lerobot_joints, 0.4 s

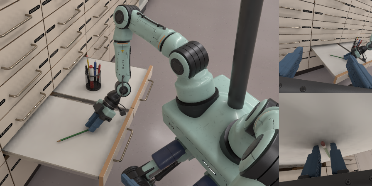R joints 81 55 23 122 127 41 148, 202 -405 420, 71 4 -70, -5 100 0, 23. L joints 20 37 2 112 74 74 16, 336 76 683, 20 -98 -7, -98 -20 -1, 94. Torso joints 106. Camera 506 441 1306, -43 -67 -61, -86 50 7
{"right_j1.pos": 80.6, "right_j2.pos": 54.9, "right_j3.pos": 22.9, "right_j4.pos": 121.8, "right_j5.pos": 127.5, "right_j6.pos": 40.7, "right_j7.pos": 147.6, "right_grip.pos": 25, "left_j1.pos": 19.5, "left_j2.pos": 36.7, "left_j3.pos": 1.6, "left_j4.pos": 111.8, "left_j5.pos": 73.9, "left_j6.pos": 74.1, "left_j7.pos": 15.7, "left_grip.pos": 100, "t1.pos": 106.4}

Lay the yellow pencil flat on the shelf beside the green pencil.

{"right_j1.pos": 79.2, "right_j2.pos": 45.0, "right_j3.pos": 22.5, "right_j4.pos": 127.1, "right_j5.pos": 130.2, "right_j6.pos": 36.5, "right_j7.pos": 146.3, "right_grip.pos": 24, "left_j1.pos": 19.5, "left_j2.pos": 36.7, "left_j3.pos": 1.6, "left_j4.pos": 111.8, "left_j5.pos": 73.8, "left_j6.pos": 74.1, "left_j7.pos": 15.8, "left_grip.pos": 100, "t1.pos": 106.3}
